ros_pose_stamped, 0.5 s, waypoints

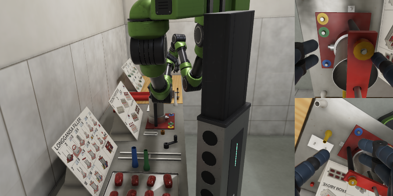R 521 -529 1128, 0 0 -100, -94 34 1, 39, tips 0 -29 145, 12 28 147, -12 28 147. L 446 -260 1036, 0 1 -100, 86 50 0, 74, tips 0 48 146, 12 -43 146, -12 -43 146. Base. Camera -487 861 1567, 63 -69 -36, -75 -66 -5
right_pose: {position: {x: 0.5208, y: -0.5291, z: 1.1280}, orientation: {x: 0.573, y: -0.820, z: -0.002, w: 0.001}}
right_gripper: {position: 0.0394}
right_thumb: {thumb_x: 0.0000, thumb_y: -0.0287, thumb_z: 0.1452}
right_index: {index_x: 0.0115, index_y: 0.0277, index_z: 0.1467}
right_middle: {middle_x: -0.0115, middle_y: 0.0277, middle_z: 0.1466}
left_pose: {position: {x: 0.4458, y: -0.2604, z: 1.0364}, orientation: {x: -0.498, y: -0.867, z: -0.002, w: 0.004}}
left_gripper: {position: 0.0740}
left_thumb: {thumb_x: 0.0000, thumb_y: 0.0478, thumb_z: 0.1458}
left_index: {index_x: 0.0115, index_y: -0.0431, index_z: 0.1464}
left_middle: {middle_x: -0.0115, middle_y: -0.0434, middle_z: 0.1464}
base: {forward: 0.0000, left: 0.0000, turn_left: 0.000}

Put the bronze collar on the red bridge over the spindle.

right_pose: {position: {x: 0.5201, y: -0.5271, z: 1.1292}, orientation: {x: 0.573, y: -0.820, z: -0.002, w: 0.002}}
right_thumb: {thumb_x: 0.0000, thumb_y: -0.0290, thumb_z: 0.1453}
right_index: {index_x: 0.0115, index_y: 0.0281, index_z: 0.1467}
right_middle: {middle_x: -0.0115, middle_y: 0.0279, middle_z: 0.1467}
left_pose: {position: {x: 0.4467, y: -0.2598, z: 1.0372}, orientation: {x: -0.498, y: -0.867, z: -0.001, w: 0.002}}
left_gripper: {position: 0.0711}
left_thumb: {thumb_x: 0.0000, thumb_y: 0.0450, thumb_z: 0.1458}
left_index: {index_x: 0.0115, index_y: -0.0435, index_z: 0.1470}
left_middle: {middle_x: -0.0115, middle_y: -0.0438, middle_z: 0.1467}
